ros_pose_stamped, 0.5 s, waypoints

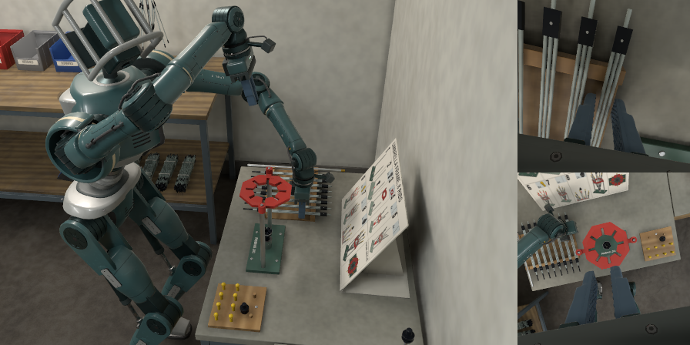R 441 -7 519, 26 2 -97, 17 -99 2, 18. L 543 168 28, -1 0 -100, 17 -99 0, 21. Base. Camera 828 -1162 1149, -25 78 -58, 95 30 -2
right_pose: {position: {x: 0.4410, y: -0.0065, z: 0.5189}, orientation: {x: -0.988, y: -0.085, z: -0.130, w: 0.000}}
right_gripper: {position: 0.0177}
left_pose: {position: {x: 0.5429, y: 0.1678, z: 0.0282}, orientation: {x: -0.996, y: -0.085, z: 0.003, w: 0.000}}
left_gripper: {position: 0.0206}
base: {forward: 0.0000, left: 0.0000, turn_left: 0.000}

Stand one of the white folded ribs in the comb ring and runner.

right_pose: {position: {x: 0.4410, y: -0.0064, z: 0.5183}, orientation: {x: -0.988, y: -0.085, z: -0.130, w: 0.000}}
left_pose: {position: {x: 0.5429, y: 0.1675, z: 0.0283}, orientation: {x: -0.996, y: -0.085, z: 0.002, w: 0.000}}
left_gripper: {position: 0.0000}
base: {forward: -0.0001, left: 0.0001, turn_left: 0.000}
